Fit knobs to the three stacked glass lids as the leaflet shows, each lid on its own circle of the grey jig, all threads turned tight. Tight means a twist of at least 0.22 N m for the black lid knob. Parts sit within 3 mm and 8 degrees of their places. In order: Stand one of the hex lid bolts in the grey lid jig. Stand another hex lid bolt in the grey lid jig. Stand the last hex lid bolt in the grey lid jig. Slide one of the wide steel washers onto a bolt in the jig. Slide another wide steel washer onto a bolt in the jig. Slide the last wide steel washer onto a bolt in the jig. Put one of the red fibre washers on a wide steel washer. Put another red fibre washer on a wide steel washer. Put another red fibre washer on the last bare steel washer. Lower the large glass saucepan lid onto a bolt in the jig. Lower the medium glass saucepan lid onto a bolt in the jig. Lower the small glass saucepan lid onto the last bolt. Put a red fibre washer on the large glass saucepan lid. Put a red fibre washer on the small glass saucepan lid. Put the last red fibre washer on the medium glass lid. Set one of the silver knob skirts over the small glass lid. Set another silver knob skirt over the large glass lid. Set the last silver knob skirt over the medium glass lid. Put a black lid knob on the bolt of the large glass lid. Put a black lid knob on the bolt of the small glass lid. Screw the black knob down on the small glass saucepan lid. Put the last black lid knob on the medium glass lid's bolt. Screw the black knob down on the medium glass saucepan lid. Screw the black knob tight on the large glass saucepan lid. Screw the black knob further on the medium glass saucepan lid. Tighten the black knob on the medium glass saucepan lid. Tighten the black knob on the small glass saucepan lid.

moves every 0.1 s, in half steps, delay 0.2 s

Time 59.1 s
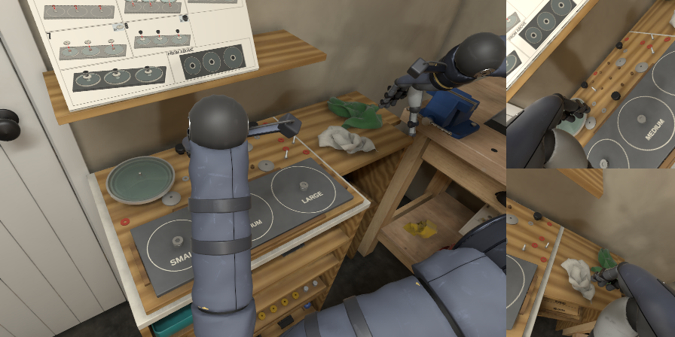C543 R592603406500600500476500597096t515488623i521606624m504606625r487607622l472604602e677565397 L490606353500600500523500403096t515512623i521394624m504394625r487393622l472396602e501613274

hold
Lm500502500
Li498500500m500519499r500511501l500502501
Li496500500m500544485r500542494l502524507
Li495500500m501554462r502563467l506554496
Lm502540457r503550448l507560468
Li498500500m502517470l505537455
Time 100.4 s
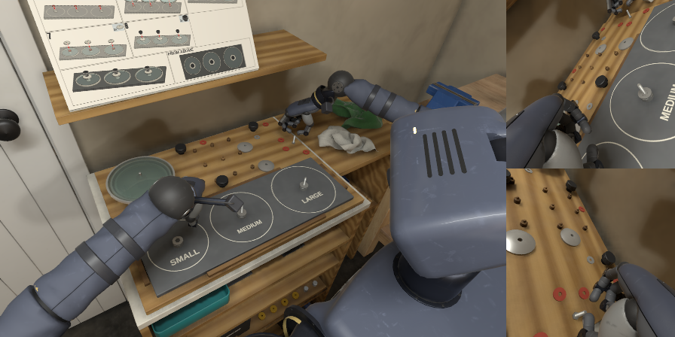C543 R543655457500600500406500533008t517531606i518563608m506544574r490540566l478539560e633619408 L469645361497600507494507400007t517469606i518437608m506457574r490459565l479462559e425615268

L384482442494508499500r500501501
L389482444494508499500
L398484448494508499500
L420488458494508499500
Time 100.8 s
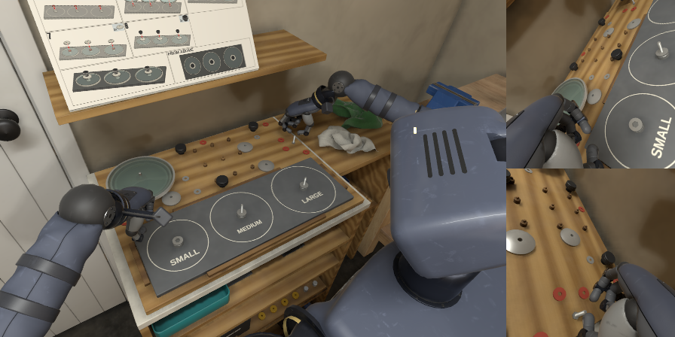C543 R543655457500600500406500533008t517531606i518563608m506543574r490540566l478539560e633619408 L445641349499600503488503401007t517469606i518437608m506457574r490460566l478461560e429614248

L445492471
L472496485498502499500
L491498496
hold
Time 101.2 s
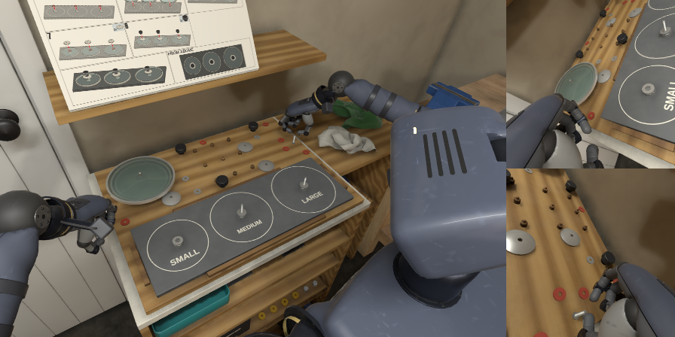C543 R543655457500600500406500533008t517531606i518563608m506544574r490540566l478539560e633619408 L432639342500600501484501401007t517469606i518437608m506457574r490460566l478461560e430613243

hold
hold
R500514500
R501526498t500504500i500495500
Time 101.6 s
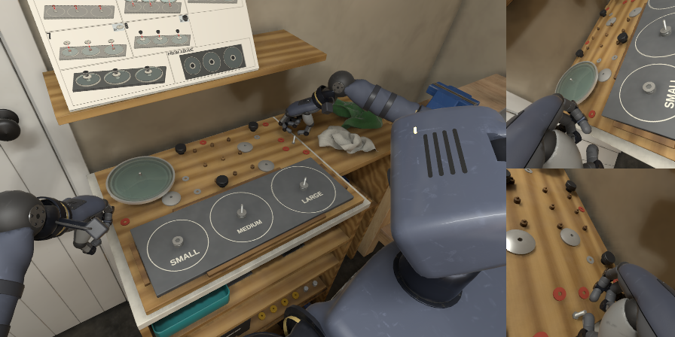C543 R543655457500600500406500533008t517531606i518563608m506544574r490540566l478539560e633619408 L432639342500600500484500401007t517469606i518437608m506457574r490460566l478461560e430613243

R503528499t500505500
R502518501i500494500
R500510500i501494500
Rt500501500i501494500
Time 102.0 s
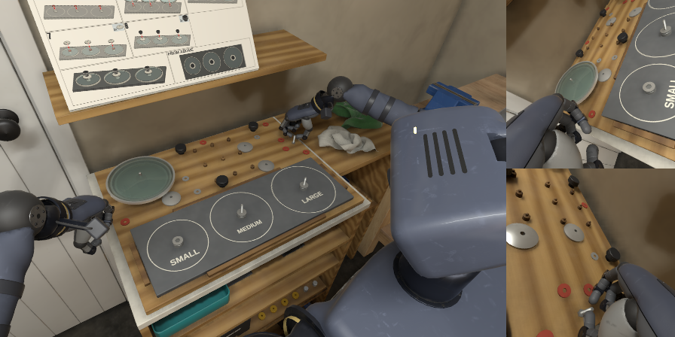C543 R544660457500600500406500533001t517535606i518558608m507543574r490540566l478539560e633620408 L432639342500600500484500401007t517469606i518437608m506457574r490460566l478461560e430613243

Rt500502500i501495499
Rt500498500i500499499
Rt500501498i500498498m500500499l501500499
Rt501504497i501496497m500500497r500500497l501500497
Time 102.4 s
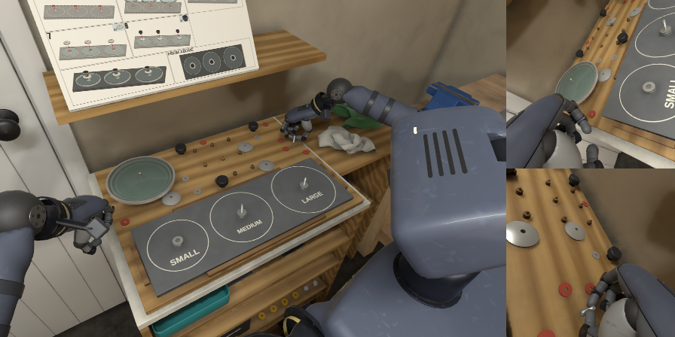C543 R544661457500600500406500533000t517535607i519553608m507544574r490540566l478539560e633621408 L432639342500600500484500401007t517469606i518437608m506457574r490460566l478461560e430613243

Rt501506497i501495497
R500498500m500500497r500500497l500500497
R500490500i501494498m500500497r500500497l500500498
R497480497m500500497l500500498
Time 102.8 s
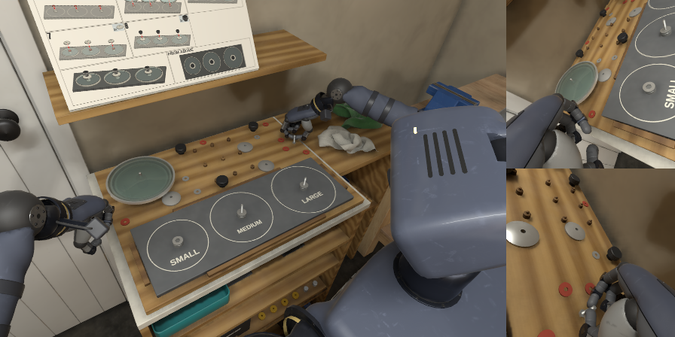C543 R544661456500600500406500533000t518536605i519553607m507544571r491540563l479539557e633621408 L432639342500600500484500401007t517469606i518437608m506457574r490460566l478461560e430613243

R485478480t501506498m500500497r500500497l501501498
R471480463500502500500i500494496m500500497r500500497l501501498
R454484440500506500500
R439488420501508503500m500500497r499501498l500500498
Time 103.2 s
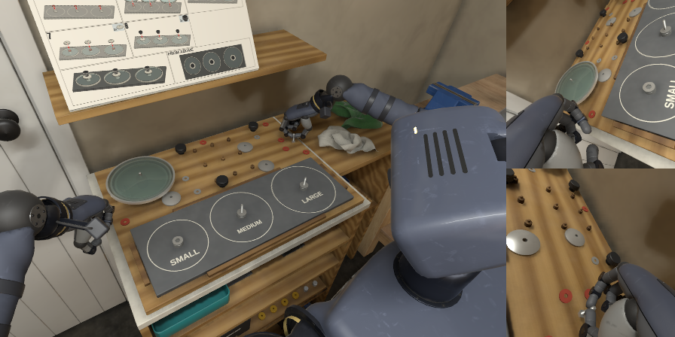C543 R540657453500600500406500534000t518536606i520552608m507544567r491540559l479540554e633620408 L432639342500600500484500401007t517469606i518437608m506457574r490460566l478461560e430613243

R430490407501508503500e476492509
R425490403501508503500e461488513
R424490400501508503500m500501498r500501499l500501499 Le500496500
R424490400499508502500
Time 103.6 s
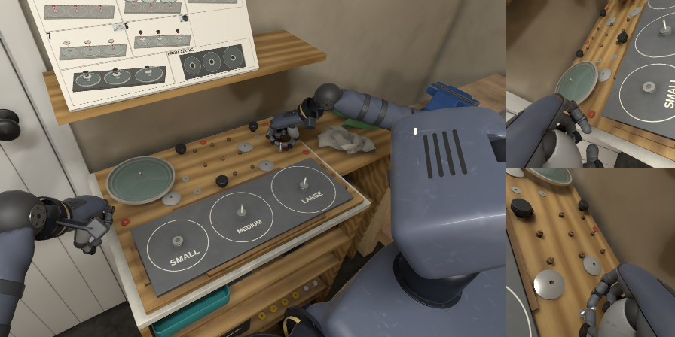C543 R526654434498600501408498539000t518536606i519552608m507544564r490541557l479540552e627618410 L432639342500600500484500401007t517469606i518437608m506457574r490460566l478461560e430614243

R426490401499508502500
R426490401501510503500r500501499
R424490400501510503500
R424490400501508503500
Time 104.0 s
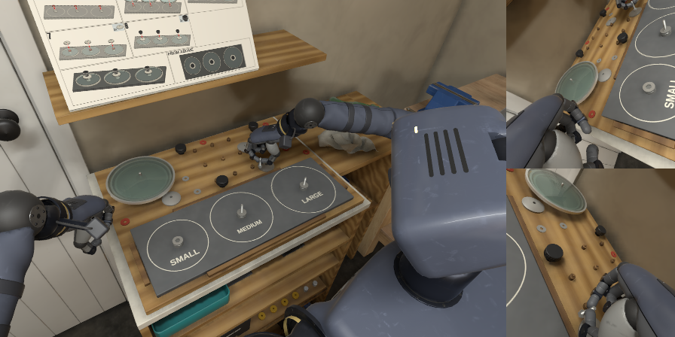C543 R510652413497600502411496545000t518536606i519552608m507545563r490542557l478541551e612617413 L432639342500600500484500401007t517469606i518437608m506457574r490460566l478461560e430613243

R424488400501508503500e394488497
R426488401501508503500e389486488
R426490401501508503500e383482478
R423490402501508503500
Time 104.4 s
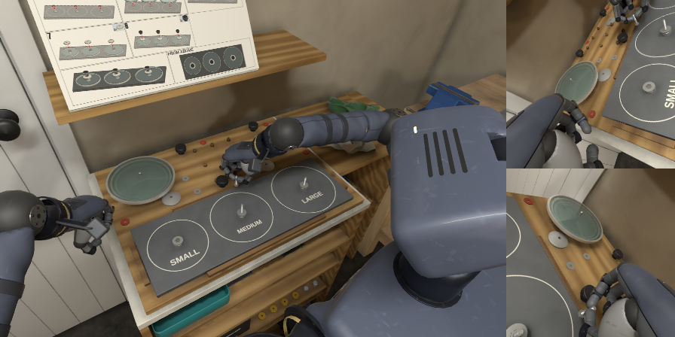C543 R493650392495600503414494551000t518536606i519552608m507545563r490542556l478541551e589615413 L432639342500600500484500401007t517469606i518437608m506457574r490460566l478461560e430613243

R424490400501508503500
R426490401501510503500
R431490408502508501500
R436490417502506501500e410470440
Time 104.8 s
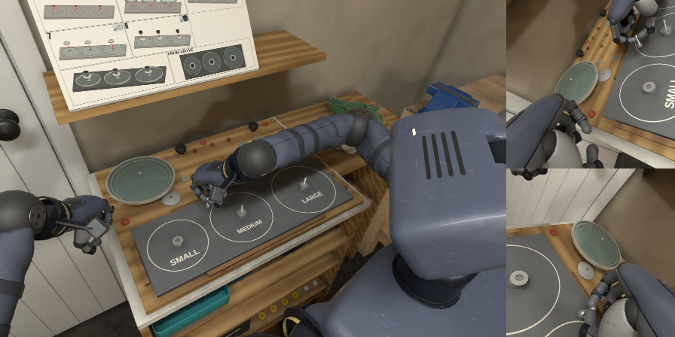C543 R477648371494600504418493556000t518536606i519552608m507545563r490542556l478541551e564612404 L432639342500600500484500401007t517469606i518437608m506457574r490460566l478461560e430614243

R451492434501506503500e437452450
R467494452e460454462
R485498476e482474481
hold
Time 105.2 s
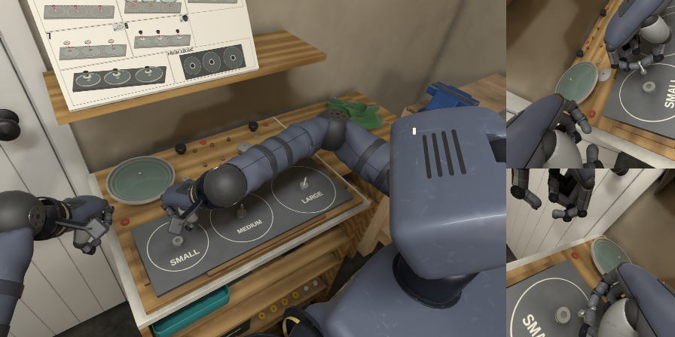C543 R465647356493600505420492560000t518536606i519552608m507545563r490542556l478541551e549604393 L432639342500600500484500401007t517469606i518437608m506457574r490460566l478461560e430613243

hold
hold
R499514502494498499500
R499528502486496496500
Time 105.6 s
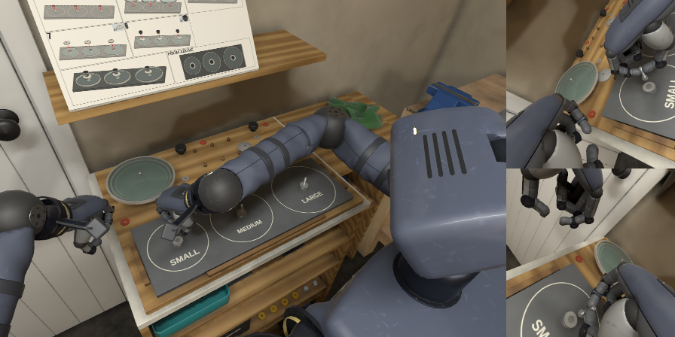C543 R465646356493600505420491560000t518536606i519552608m507545563r490542556l478541551e549603393 L432639342500600500484500401007t517469606i518437608m506457574r490460566l478461560e430613243

R500534504485496495500
R498532504485496495500
R498522504490498498500
R500512504
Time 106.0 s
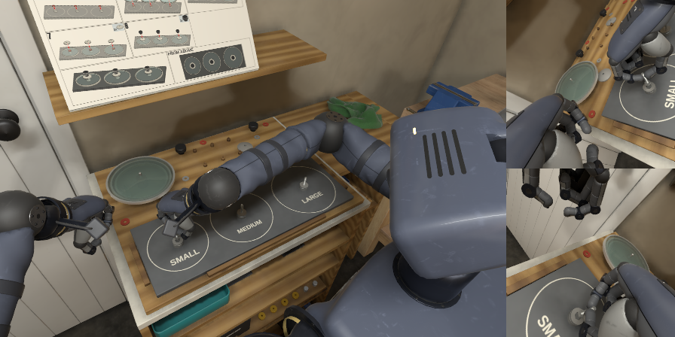C543 R465653356496600494418500558000t518536606i519552608m507545563r490542556l478541551e550609395 L432639342500600500484500401007t517469606i518437608m506457574r490460566l478461560e430613243

R500506504
R500504504
R500502500508500501500
R501502498516500503500
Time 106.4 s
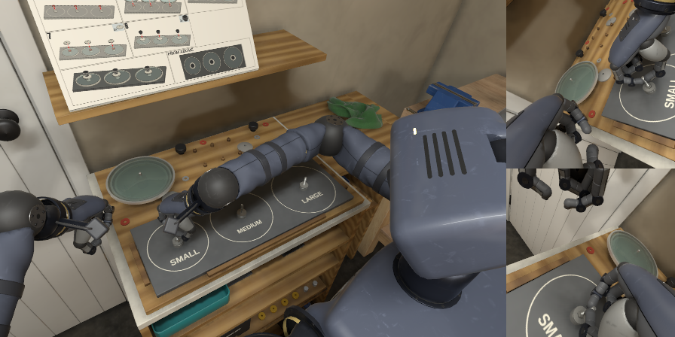C543 R464655356496600493418501558000t518536606i519552608m507545563r490542556l478541551e551611396 L432639342500600500484500401007t517469606i518437608m506457574r490460566l478461560e430613243

R501504494520500504500
R501504494518500504500
R502504496512500503500
R500500500
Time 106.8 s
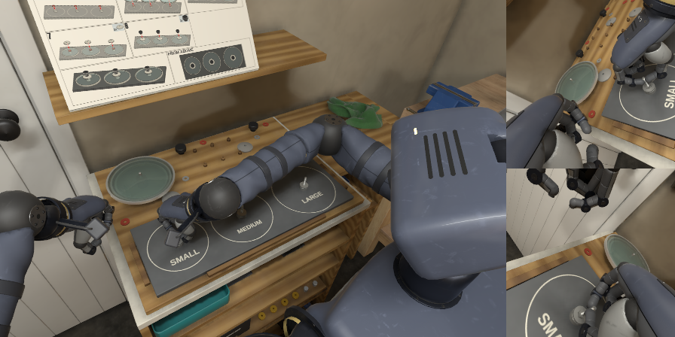C543 R465655356494600505418492557000t518536606i519552608m507545563r490542556l478541551e549609394 L432639342500600500484500401007t517469606i518437608m506457574r490460566l478461560e430613243

hold
hold
Rt500505498i501496498r500501500
Rt500502499i500498499
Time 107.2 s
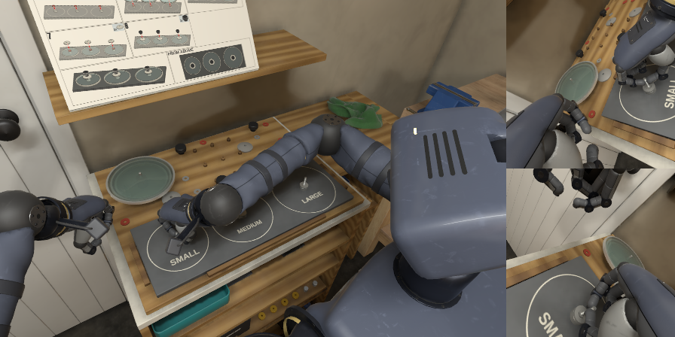C543 R465655356493599507418490557000t518536606i519552608m507545563r490542556l478541551e549608393 L432639342500600500484500401007t517469606i518437608m506457574r490460566l478461560e430613243

R500500500t500499500i500501500r500499500
R500498500t500498500i499502500r500499500
R500484500t500496500i499503500
R503470503t500499500i500500499 L501500503t500504500i500496499
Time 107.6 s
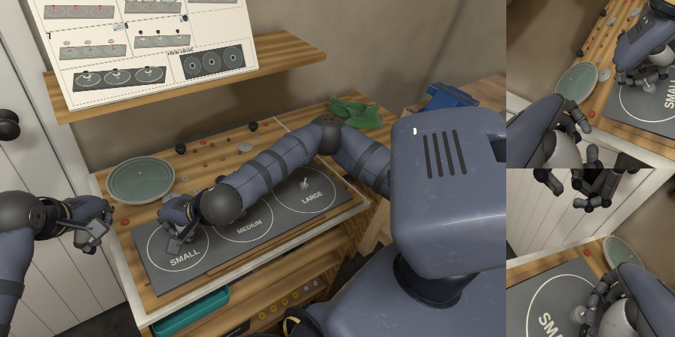C543 R464655356493599507418490557000t518535606i519553608m507545563r490542556l478541551e549608393 L432639342500600500484500401007t517469606i518437608m506457574r490460566l478461560e430613243

R509474519501496498500t500496500i499507499m500499503r500499502l500499501 L511504516500504500500i500495499
R518486539501492498500t499491501i498513500m500499506r500498503l500499504e532488525 L523510532499508502500
R531496568502486496500t500493501r500499506l500499503e559492544 L537516556499512502500e484500552
R542500593502480495500t500497500i499507500m500500506l501499505e582500556 L550522575500516500500
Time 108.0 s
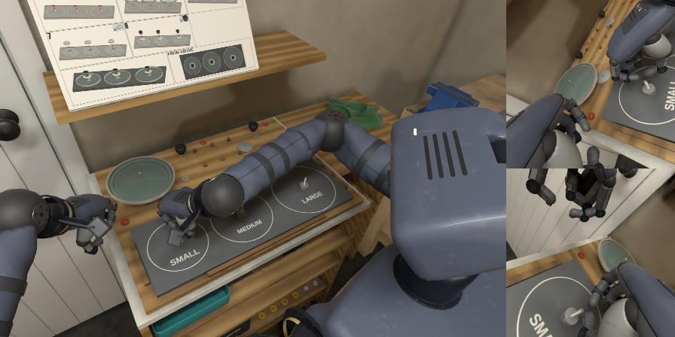C543 R466651360494600508417491555008t517529606i518561608m507544566r491541558l478541553e552606396 L434640345500600500481500402013t517473606i518433607m506457574r490460566l478461560e429614246

R548504609502478495500m500500506r500500503e597506558 L561524589500518500500
R552506615504476495500r500500502l500499504 L567528596500520500500
R553506618504476495500r500500502l500500502 L566530597500522500500
R553506618504476495500r500500502 L566530597500522500500
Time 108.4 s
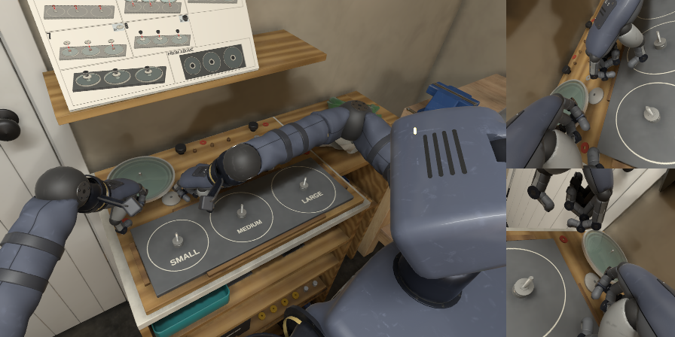C543 R476651382496599509409493540014t517526606i517568608m507543573r491540563l479539558e571606407 L446645363500600500468500405014t518473606i518432607m506457574r490460566l478461560e425615265

R552506619504476495500r500500502l500500501 L566528597502522501500
R553506618504474495500e582508517 L567528596502520501500
R553506618504474495500e574504511 L562526591502518501500
R553506618506476496500 L556524582503518499500
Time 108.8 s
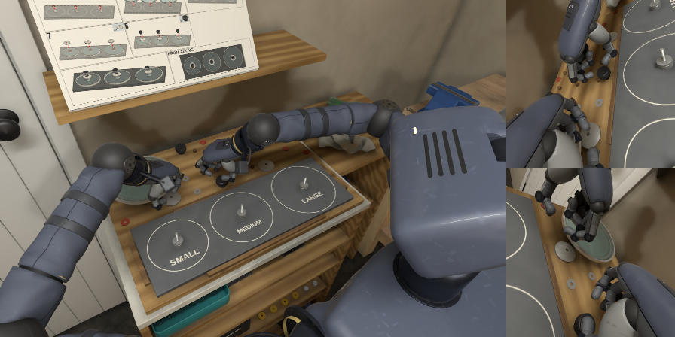C543 R488653407498599512403495523014t517526606i517568608m507544574r491540566l479539560e591609413 L460651384500600499453499412014t518473606i518432607m506457574r490460566l478461560e427619289

R553506618506476496500 L544518563501514498500
R551506617506476496500 L531514544500510500500
R551506617506474496500 L516506523e509494524
R552506615508474497500 Le502496505
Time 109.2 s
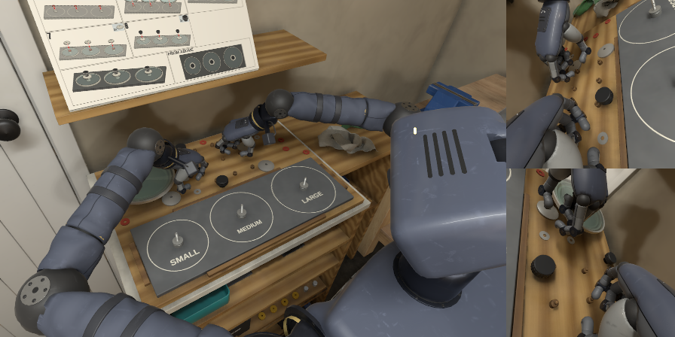C543 R499654433498599515400497505014t517526606i517568608m507544574r491540566l478539560e602612414 L470655398500600499444500417014t518473606i518432607m506457574r490460566l478461560e433621305

R550506610507476499500
R545504601507478499500
R535508579505482498500 L500500500
R524504554505488498500
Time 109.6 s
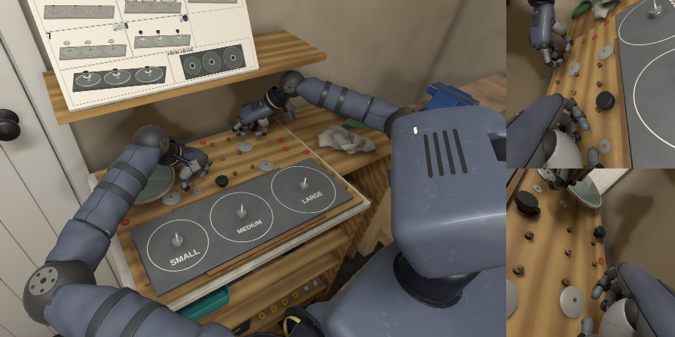C543 R510655456496598519401499488014t517526606i517568608m507544574r491540566l478539560e603616414 L471656399500600500444500417014t518473606i518432607m506457574r490460566l478461560e433621306

R514502528503494499500
hold
hold
hold
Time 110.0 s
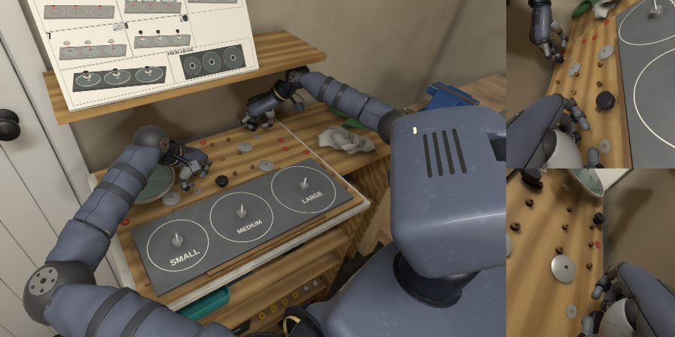C543 R513656464496598520402499482014t517526606i517568608m507544574r491540566l478539560e600616414 L471656399500600500444500417014t518473606i518432607m506457574r490460566l478461560e433621306

hold
L500504500
L500508500
L500512500
L500512500
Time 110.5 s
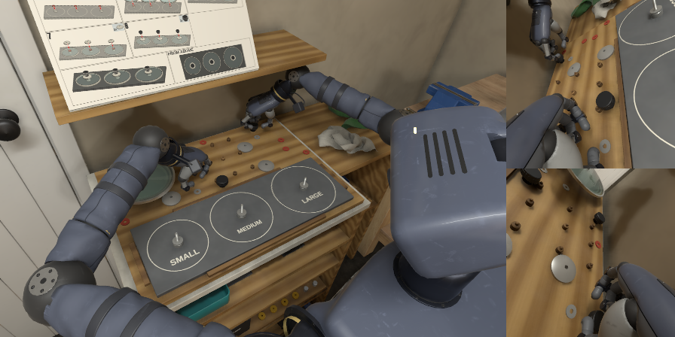C543 R513656464496598520402500482014t517526606i517568608m507544574r491540566l478539560e600616414 L471656399500600500444500417014t518473606i518432607m506457574r490460566l478461560e433621306

L500512500
L498510499
L498510499
L500500500
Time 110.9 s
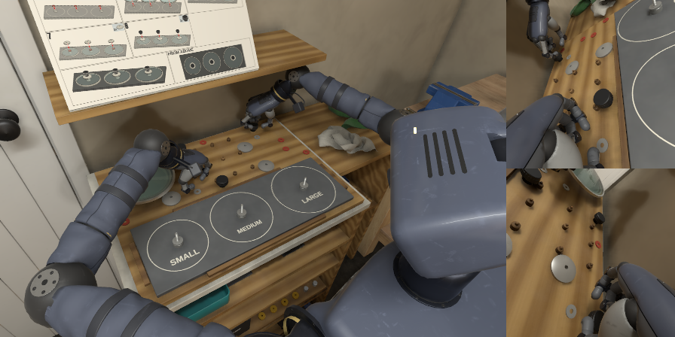C543 R513656464496598520402500482014t517526606i517568608m507544574r491540566l478539560e600616414 L471659399500600500444500417014t518473606i518432607m506457574r490460566l478461560e433622306

hold
hold
hold
hold
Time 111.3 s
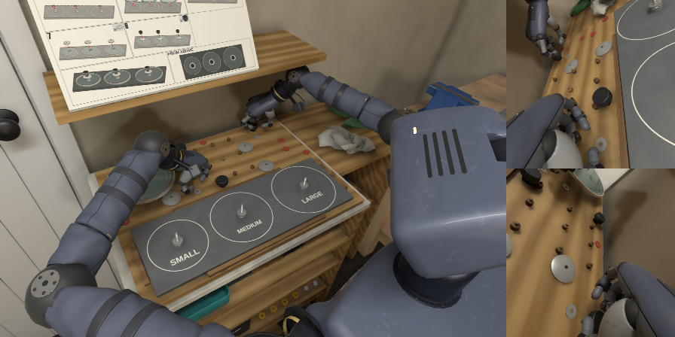C543 R513656464496598520402500482014t517526606i517568608m507544574r491540566l478539560e600616414 L471659399500600500444500417014t518473606i518432607m506457574r490460566l478461560e433622306

hold
R501502498
R502510495 L501504498t500495500i500505500
R504516491t500504500i500496500 L501506498
R503518493t500505500i501495500 Li500505500
R501514498i501495500 L500502500500502500500i501505500
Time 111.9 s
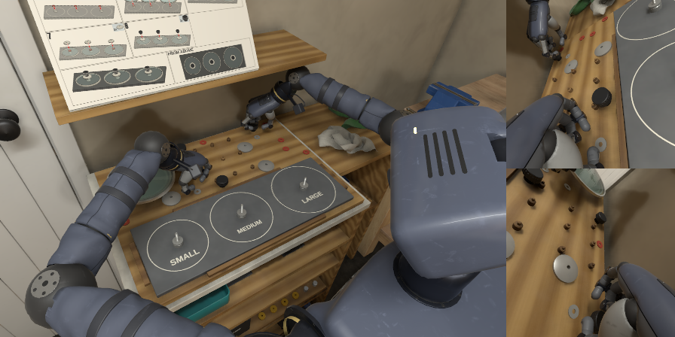C543 R514658463496598520402500482013t517527606i517567608m507544574r491540566l478539560e602617414 L471660399500600500444500417008t518470606i518436608m506457574r490460566l478461560e433623306

R500508500i501495500 Li501505500
Rt500501500i500495500 L500500500500500500500t500499500i501505500
Rt500502500i500495500 Lt500497500i500505500
Rt500503500i500495500 L500498500t500497500i500505500
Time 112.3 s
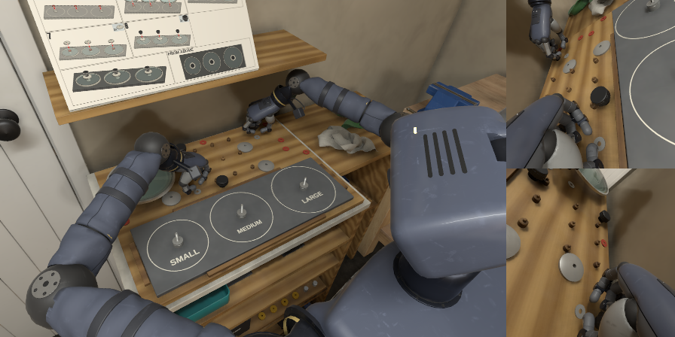C543 R514660463496598520402500482005t517531607i518560608m507544574r491540566l478539560e602618414 L471660399500600500443500418004t518468606i519441608m506457574r490460566l478461560e433623306

Rt500504500i501495500 L500492500t500497500i500505500
Rt500504500i501495500 L503484497t500497500i501505500
R500492500t500503500i501495500 L510474493t500497500
R502484496t500503500 L517468486t500497500
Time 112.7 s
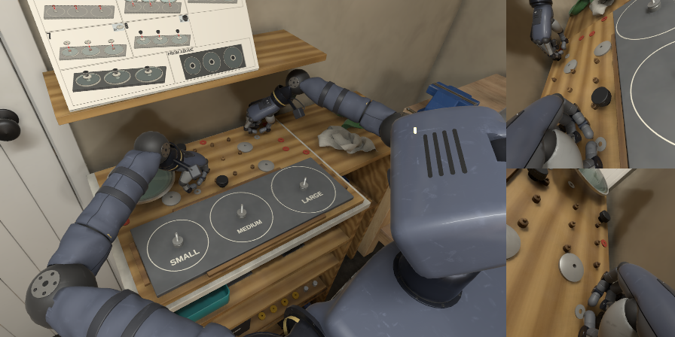C543 R514660462496598520402500482000t517535607i519554608m507544574r491540566l478539560e602618414 L471658399500600500443500418000t518464606i519447608m506457574r490460566l478461560e433622306

R505474489t500503500 L538464473t500496500
R512472479t500504500 L558464458t500496500
R524474456t500505499 L575464444t500496500
R536478433t500501499i500499499 L585464437t500499499i500503498e494476489
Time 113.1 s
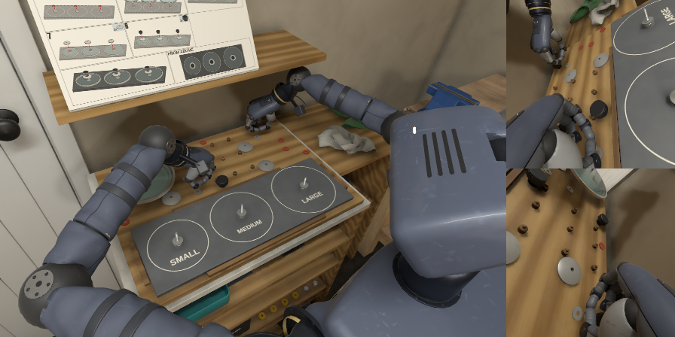C543 R515655460496598520402500482000t517538607i520551608m507544574r491540566l478539560e604617414 L479651394500600500443500418000t517460607i519448608m506457574r490460566l478461560e432619304

R548478412t500502498i500497498m500500499r499500498l501500498 L583466441t500498498m500500497r500499498l501500498e496472494
R554478399m500500497r500500497l501500497 L574472447r500500497
R555478395r500500497e585486481 L558486458m500500497r500500497l500500497
R554478393t501502499m500500497r500501498l500500498e578482478 L542496470m500500497r500500497
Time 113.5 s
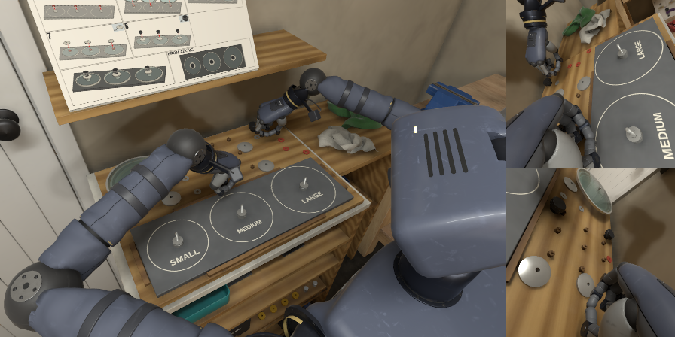C543 R524651443496598521402500482000t517539606i519551608m507544572r490540564l479539558e622615412 L496644381500600500444500417000t517460606i519449608m506457572r490459564l479461558e431614302

R554478393m500500497r500501498l500501498e572486475 L521500483l500499498
R555478395e567490473 L507500494r500499498
R552478403e558490473 Lm500500499
R546482411e546488475
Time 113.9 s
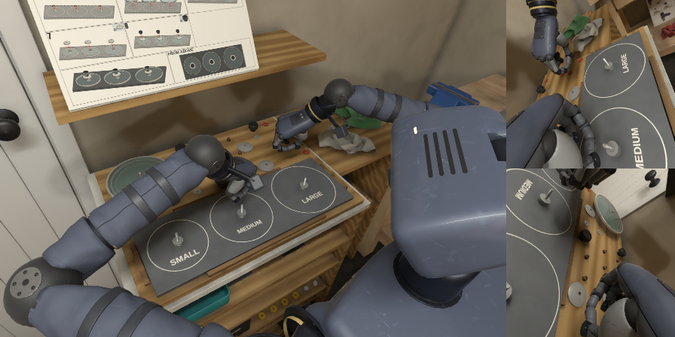C543 R536646420496598521402500482000t518539606i519551608m507544569r490541561l479540555e638612406 L501644377500600500443500418000t517460606i519449608m506456569r490459561l479460556e431614303

R536490429 Lt501499499
R526498450
R513502475i500498499
R503502493 Lt500498499
